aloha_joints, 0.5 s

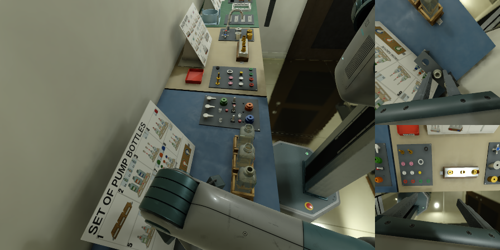R joints -17 127 20 125 -60 70 -139, 440 -380 277, 0 0 -100, 0 -100 0, 128. L joints 100 81 -98 82 -89 92 64, 506 685 151, 0 0 -100, -89 46 0, 36. Torso joints 699. Base. Camera 441 742 662, 28 -58 -77, -93 -36 -7
[1.738, 1.417, -1.709, 1.436, -1.548, 1.603, 1.114, 0.28, -0.291, 2.223, 0.342, 2.179, -1.047, 1.218, -2.419, 1.00, 0.699, 0.000, 0.000, 0.000]

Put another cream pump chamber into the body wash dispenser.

[1.741, 1.416, -1.705, 1.436, -1.547, 1.612, 1.115, 0.00, -0.291, 2.223, 0.342, 2.179, -1.047, 1.218, -2.419, 1.00, 0.699, 0.000, 0.000, 0.000]
